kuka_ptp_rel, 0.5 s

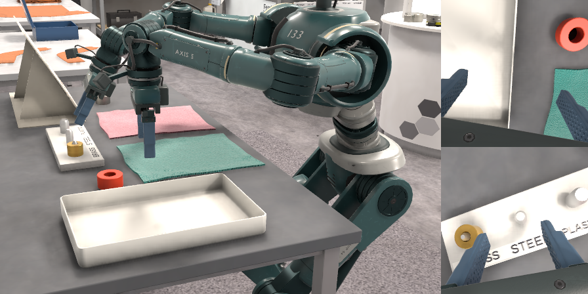R joints 98 18 -100 75 -105 70 59, 632 -70 894, 48 1 -88, 3 -100 1, 64. L joints 99 48 -88 90 96 -98 43, 501 260 931, 0 0 -100, 0 -100 0, 110. Torso joints 283. Base. Camera 609 1356 1316, -22 -91 -34, -97 23 1

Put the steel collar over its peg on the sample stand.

R: PTP_REL {A1 0.25, A2 21.82, A3 0.16, A4 13.53, A5 -0.29, A6 -2.45, A7 -8.35}
R: GRIP(69.9)
